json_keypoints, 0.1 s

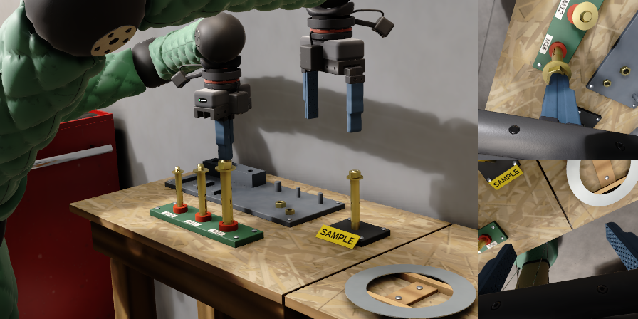R 621 -418 248, 0 0 -100, 0 -100 0, 110. L 555 -161 148, 0 0 -100, 89 46 0, 0. Camera -20 -1440 506, 41 87 -26, 90 -44 -5
{"right": {"points": [621.8, -418.5, 368.4, 621.3, -353.3, 248.5, 621.4, -483.3, 248.3]}, "left": {"points": [555.5, -161.3, 267.7, 563.8, -156.2, 147.6, 546.0, -165.5, 147.7]}}

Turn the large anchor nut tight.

{"right": {"points": [621.0, -418.2, 369.0, 620.6, -352.9, 249.2, 620.8, -482.9, 248.9]}, "left": {"points": [554.4, -160.7, 271.2, 563.1, -155.9, 151.2, 545.4, -165.2, 151.2]}}
